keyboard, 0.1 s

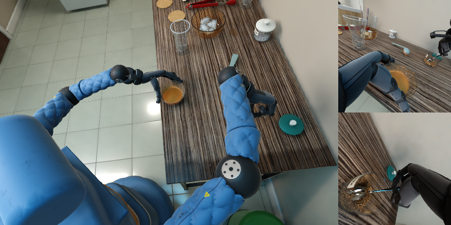R 252 667 296, 14 88 -45, 99 -8 15, 0, tips 16 37 107, 24 50 109, 6 44 69, -13 41 61. L -83 692 453, 59 64 -49, -64 1 -77, 96, tips 18 28 112, 29 -106 123, 6 -105 125, -17 -101 121. Camera 741, -11 89 44, 99 13 0

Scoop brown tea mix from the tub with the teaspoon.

-
